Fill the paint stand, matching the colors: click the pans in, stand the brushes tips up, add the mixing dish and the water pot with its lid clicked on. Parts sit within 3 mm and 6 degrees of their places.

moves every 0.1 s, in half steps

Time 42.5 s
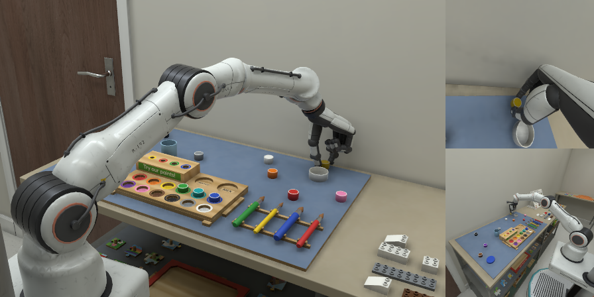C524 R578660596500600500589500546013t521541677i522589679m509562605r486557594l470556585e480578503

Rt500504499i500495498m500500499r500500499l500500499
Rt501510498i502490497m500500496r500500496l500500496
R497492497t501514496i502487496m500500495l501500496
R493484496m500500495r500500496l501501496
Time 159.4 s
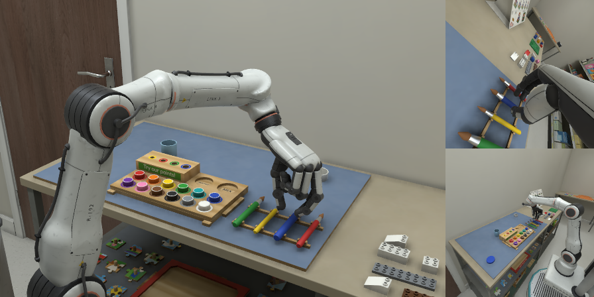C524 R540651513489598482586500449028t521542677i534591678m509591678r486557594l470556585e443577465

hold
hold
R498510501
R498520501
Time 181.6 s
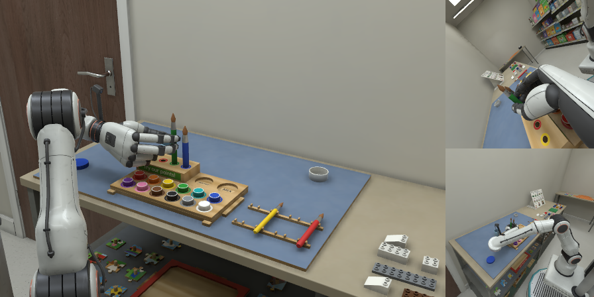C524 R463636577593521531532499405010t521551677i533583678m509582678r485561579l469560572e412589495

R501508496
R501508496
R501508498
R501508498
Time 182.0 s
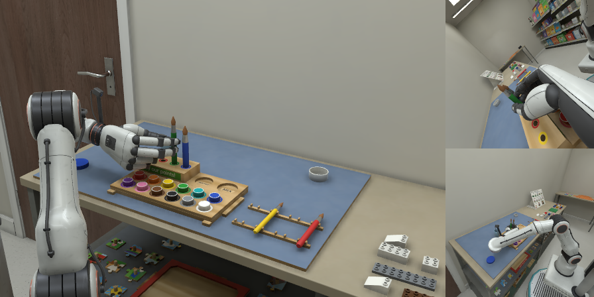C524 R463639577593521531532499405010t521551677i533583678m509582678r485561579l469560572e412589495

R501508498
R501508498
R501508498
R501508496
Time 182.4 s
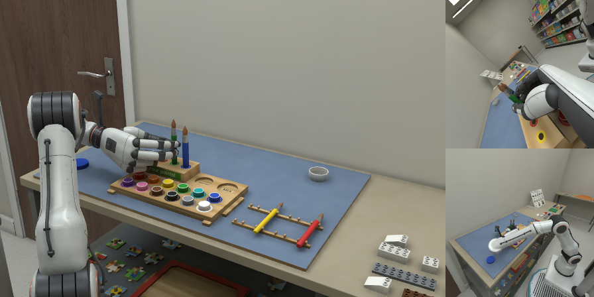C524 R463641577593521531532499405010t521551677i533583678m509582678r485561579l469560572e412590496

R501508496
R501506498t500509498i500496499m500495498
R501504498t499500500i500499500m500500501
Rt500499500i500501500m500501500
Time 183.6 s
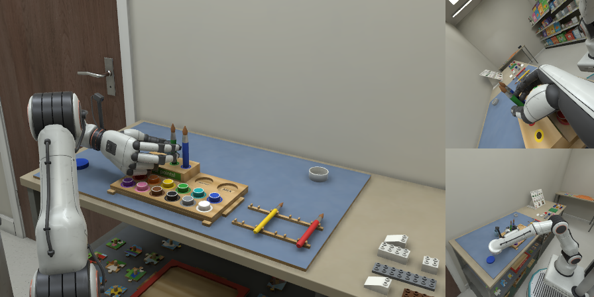C524 R463642576593521531532499405025t521543677i534589678m509589678r486557589l469557580e412590497

Rr500501505l500500502
Rr500500503l500500502
Rr500500503l500500502
Rl501500502
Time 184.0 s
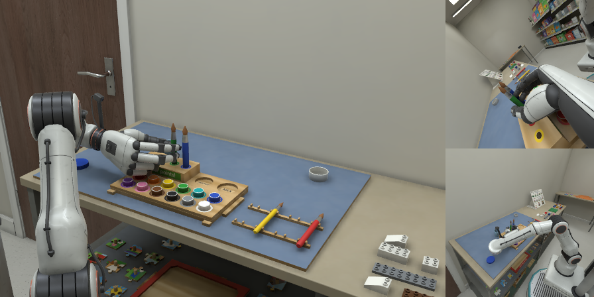C524 R463642576593521531532499405025t521543677i534589678m509589678r486557593l469557582e412590497

hold
Rl501499501
Rl500499501
hold
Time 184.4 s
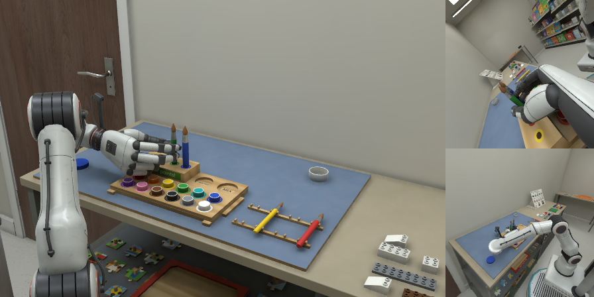C524 R463642576593521531532499405025t521543677i534589678m509589678r486557594l469556584e412590497

R494496495
R486490494
R474480489
R461472482t500501500
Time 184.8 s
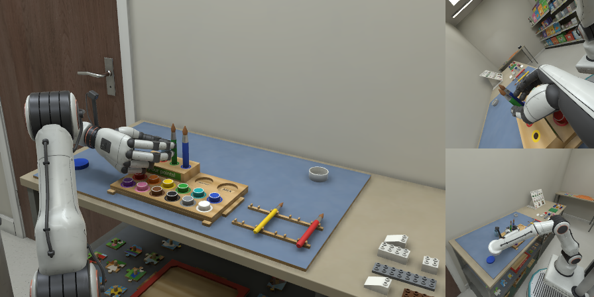C524 R458639575593522531532499405025t521543677i534589678m509589678r486557594l469555584e411589495

R462470478
R471472477
R485476475
R497480474500500500500
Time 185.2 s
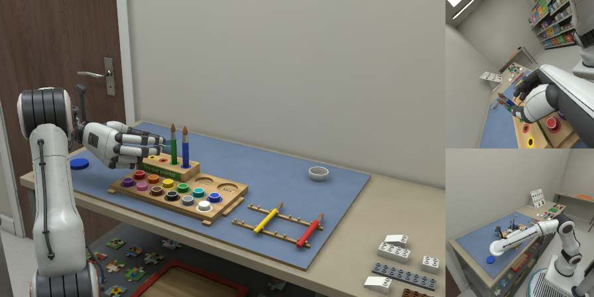C524 R453634570592522531532499405024t521544677i534589678m509589678r486557594l469555584e410587491

R514482463495498506500
R531480449491496511500
R552480437487494518500
R570484432480490525500
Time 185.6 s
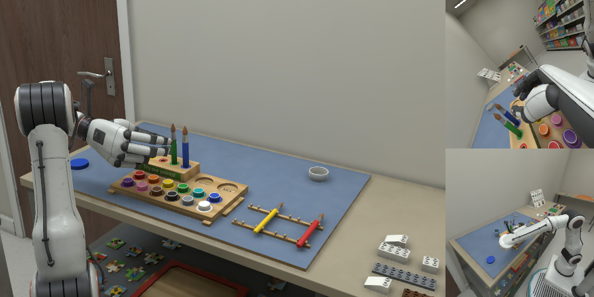C524 R461631559588534533537495407024t521544677i534589678m509589678r486557594l469555584e414580478

R579490433477490528500
R576494440477490529500
R574498447477488529500
R573498452477488529500
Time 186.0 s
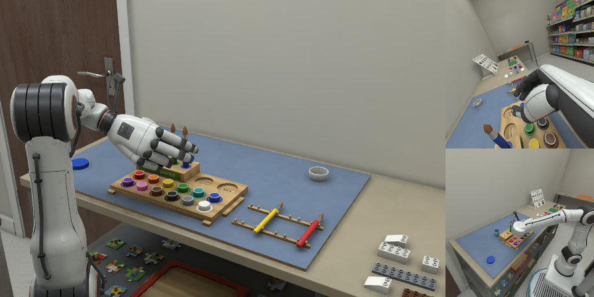C524 R477631547575557534548488413024t521544677i534589678m509590678r486557594l469555584e422574457

R572500454479490527500
R573500458477490528500
R570502461477488528500
R570502463477488529500
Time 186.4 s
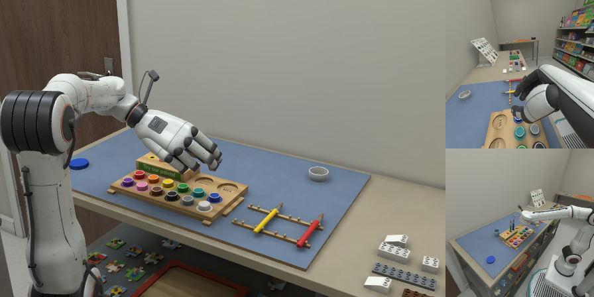C524 R491633538557577528559485421024t521544677i534589678m509590678r486557594l469555584e424573443

R570504463479488527500
R571504465479488527500
R573506464477488528500
R573508466476488526500
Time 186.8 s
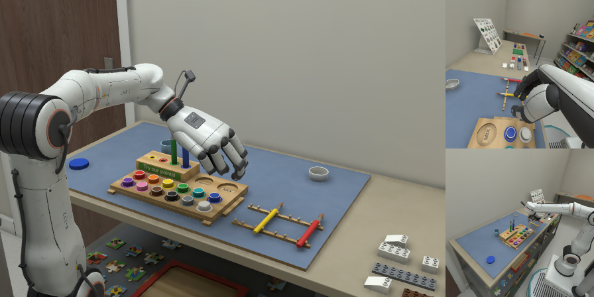C524 R506636529536592518569487429024t521544677i534589678m509590678r486557594l469555584e422573441

R575510466478488525500
R575510466478488525500
R579514464478488525500
R583516463476488526500
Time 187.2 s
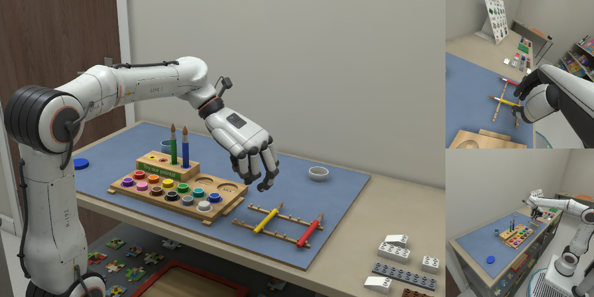C524 R521639521515599505578491438024t521544677i534589678m509590678r486557594l469555584e425573447

R587520462476488526500
R591524461478488525500
R594530458480488525500
R594536458481490520500
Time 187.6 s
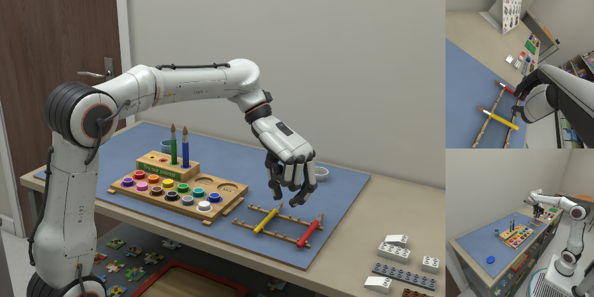C524 R540645511494599489585499447024t521544677i534589678m509590678r486557594l469555584e437575459

R583538461487492512500
R562536470495496504500
R539528478
R522524489
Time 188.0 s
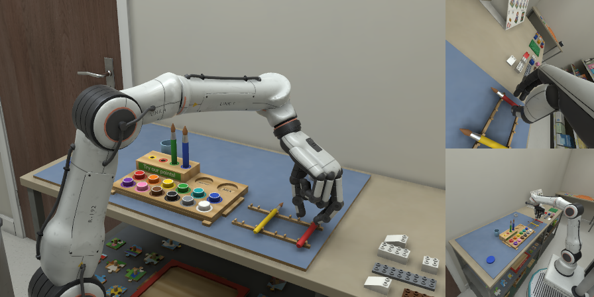C524 R551652506490598485586501449024t521544677i534589678m509590678r486557594l469555584e446578464

R509516495
R501508498
R499502498
hold
hold
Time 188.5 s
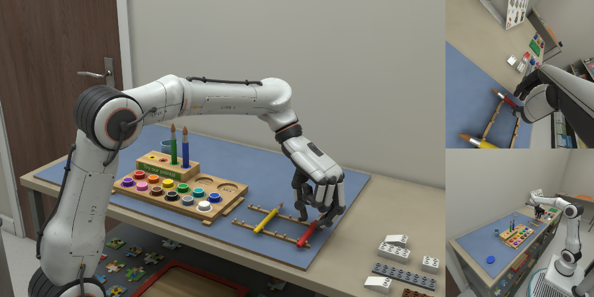C524 R552654505491598485586500449024t521544677i534589678m509590678r486557594l469555584e447578464

hold
hold
R498498501
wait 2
R498500499
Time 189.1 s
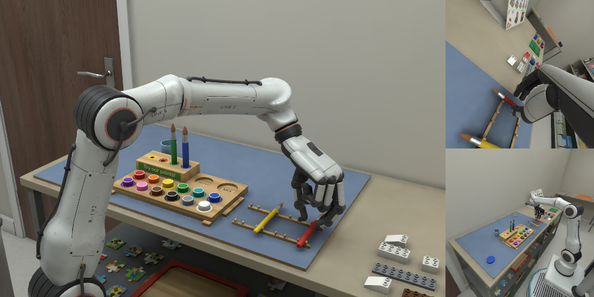C524 R552654506491598485586500449024t521544677i534589678m509590678r486557594l469555584e447578464

R498506501
R498512501
R498518501
R498522499
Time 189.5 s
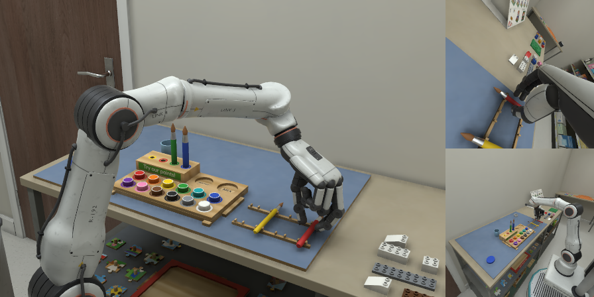C524 R552658506491598485586500449024t521544677i534589678m509590678r486557594l469555584e447578464

R498522499
R498516499t500503500i500498500m500497500
R498510499t500505500i500496500m500495500
R499504498t500505500i500496500m500495500
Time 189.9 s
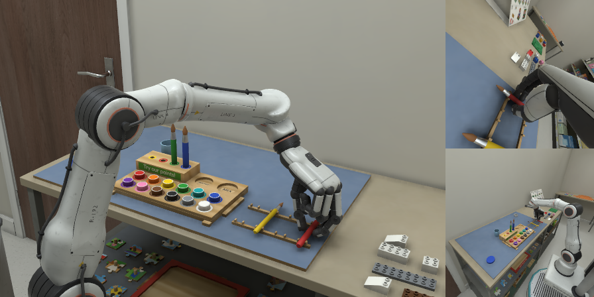C524 R552661506491598484586500449018t521547677i534587678m509586678r486557594l469555584e448578465

Rt500505500i500495500m500495500
R500500500t500504500i500495500m500495500
R500502500t500504500i500495500m500495500
Rt500499500i500494500m500500499
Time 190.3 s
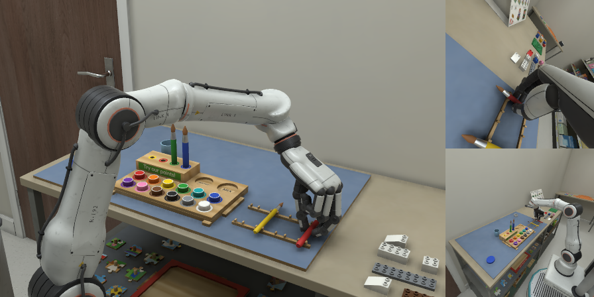C524 R552661506491598485586500449011t521550677i534583678m509582679r486557594l469555584e448578465

Ri500494499
R498502499t500505499i499498499m500497499
R498502499501498502500t501514496i499496498m499493498r500500497l501500498
Rt502519494i498493497m499491497r500500496l501501496
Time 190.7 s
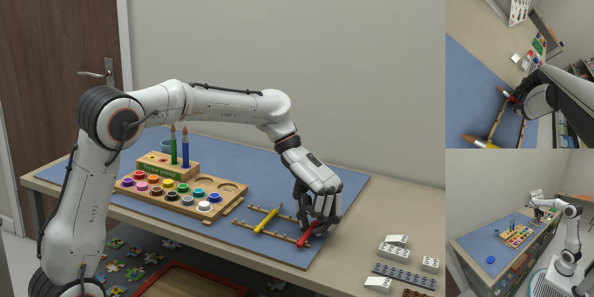C524 R552661506491598485586500450009t521551677i534581678m509581678r486557592l470555583e448578465

Rt502520493i498491497m499490496r500500496
R498500499t502519494r500500496l501501496
R498494499r500500496l501501497
R498484499r500501496l501501497
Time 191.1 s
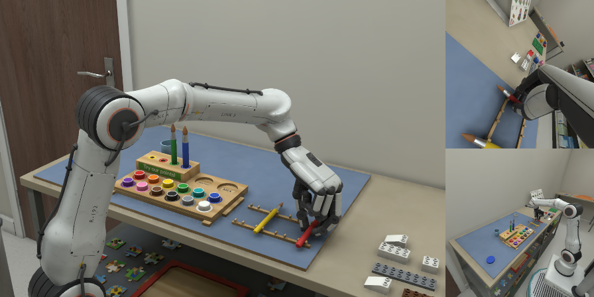C524 R552660506491598485586500450008t521551677i533581678m509581678r486557587l470557578e448578464

R494468502r500501496l500501497
R487456506
R464450519501502498500r499501496l500501497
R440450530505504494500
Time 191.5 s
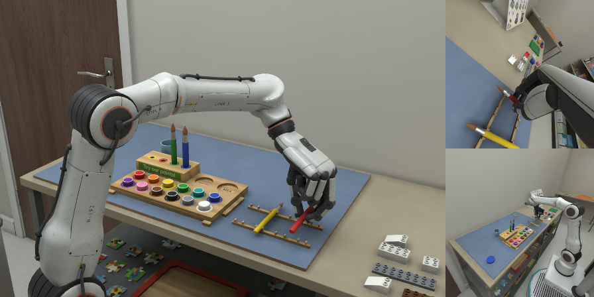C524 R547651509492599486586500449008t521551677i533581678m509581678r486558582l470558574e445577463

R422452539511506486500r500501497l500501497
R412460542519508480500
R410466541522510477500r500502498
R413470538522510477500
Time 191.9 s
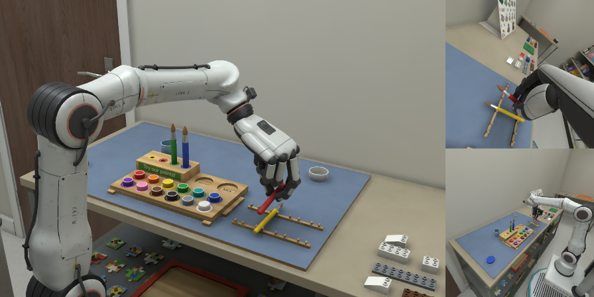C524 R529643519508600500582493443008t521551677i533581678m509581678r486560580l469559572e431574454

R417474539524510476500
R421478537524512476500
R427482534524512476500
R427484536524510474500
